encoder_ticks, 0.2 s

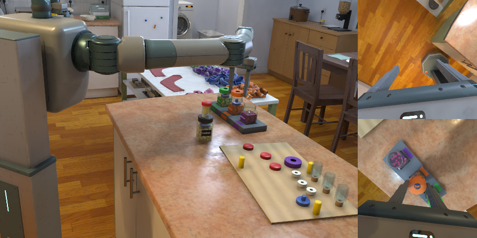R joints 92 54 -91 67 -89 90 -164, 687 -527 130, 0 0 -100, 6 100 0, 60. L joints -27 130 40 123 123 -77 52, 458 312 305, 0 0 -100, 0 -100 0, 128. Torso joints 764. Base. Camera -928 -935 668, 85 36 -39, 41 -91 5
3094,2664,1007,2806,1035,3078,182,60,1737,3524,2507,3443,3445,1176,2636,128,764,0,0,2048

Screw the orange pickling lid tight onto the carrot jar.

3078,2664,1006,2805,1031,3060,181,50,1737,3524,2507,3443,3445,1176,2636,128,764,0,0,2048
